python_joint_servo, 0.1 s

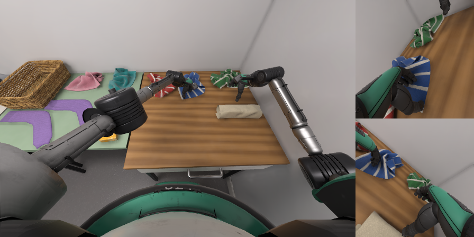R joints 29 36 -16 89 35 -65 9, 592 -310 895, 6 1 -100, 100 7 6, 90, tips 15 -5 124, 21 99 125, 4 99 125, -13 100 122, -27 97 106. L joints 69 -12 -72 15 68 -33 -9, 662 -60 817, 4 -3 -100, -84 54 -5, 54, tips 15 -13 124, 21 -81 125, 4 -81 125, -13 -81 122, -28 -84 110. Torso joints 303. Base. Head 0 52. Camera 103 0 1347, 57 0 -82, 0 -100 0
right.servo_j([0.510, 0.630, -0.274, 1.561, 0.603, -1.135, 0.158])
right.gripper.move(0.090)
right.move_thumb(0.015, -0.005, 0.124)
right.move_index(0.021, 0.099, 0.125)
right.move_middle(0.004, 0.099, 0.125)
right.move_ring(-0.013, 0.100, 0.122)
right.move_little(-0.027, 0.097, 0.106)
left.servo_j([1.210, -0.201, -1.260, 0.270, 1.191, -0.575, -0.160])
left.gripper.move(0.054)
left.move_thumb(0.015, -0.013, 0.124)
left.move_index(0.021, -0.081, 0.125)
left.move_middle(0.004, -0.081, 0.125)
left.move_ring(-0.013, -0.081, 0.122)
left.move_little(-0.028, -0.084, 0.110)
torso.move(0.303)
base.move(0.000, 0.000, 0.000)
head.move(-0.001, 0.899)

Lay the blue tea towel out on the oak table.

right.servo_j([0.512, 0.629, -0.275, 1.559, 0.603, -1.135, 0.158])
right.move_index(0.021, 0.100, 0.125)
right.move_little(-0.028, 0.099, 0.105)
left.servo_j([1.204, -0.195, -1.264, 0.280, 1.186, -0.571, -0.153])
left.move_thumb(0.015, -0.012, 0.124)
left.move_little(-0.027, -0.083, 0.109)
